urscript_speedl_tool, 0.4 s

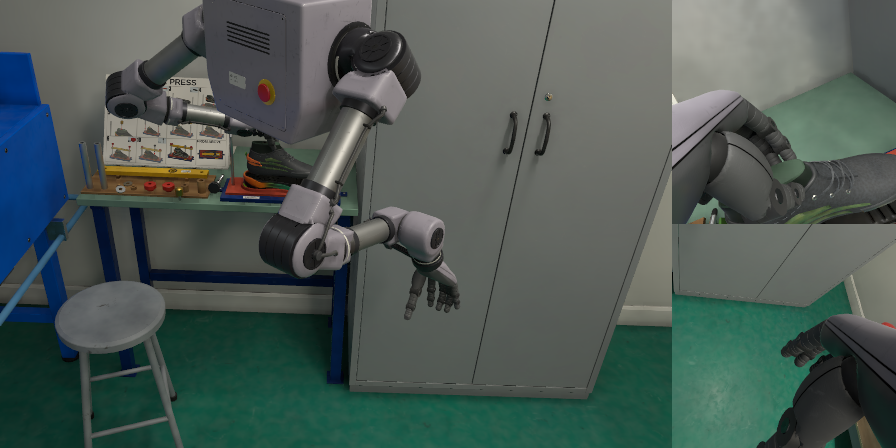R 226 844 1061, -14 96 -26, 63 29 72, 96, tips 15 -12 123, 26 105 124, 5 106 125, -16 106 122, -40 102 103. L -159 745 1710, 28 96 7, 2 7 -100, 20, tips 16 -30 124, 22 -63 125, 5 -66 124, -12 -43 56, -28 -40 51. Base. Camera 1691, 2 51 86, 100 -4 0

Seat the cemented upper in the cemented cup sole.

speedl(in_tool([0.000, 0.000, 0.000, 0.00, 0.00, 0.00]), a=5) # right
rq_move(0) # right
set_thumb([0.000, 0.000, 0.000]) # right
set_index([0.000, 0.000, 0.000]) # right
set_middle([0.000, 0.000, 0.000]) # right
set_ring([0.000, 0.000, 0.000]) # right
set_little([0.000, 0.000, 0.000]) # right
speedl(in_tool([-0.001, 0.002, 0.004, -0.02, 0.03, 0.06]), a=5) # left
rq_move(241) # left
set_thumb([0.000, 0.000, 0.000]) # left
set_index([0.000, 0.000, 0.000]) # left
set_middle([0.000, 0.000, 0.000]) # left
set_ring([0.000, 0.000, 0.000]) # left
set_little([0.000, 0.000, 0.000]) # left
set_base([0.000, 0.000, 0.000])
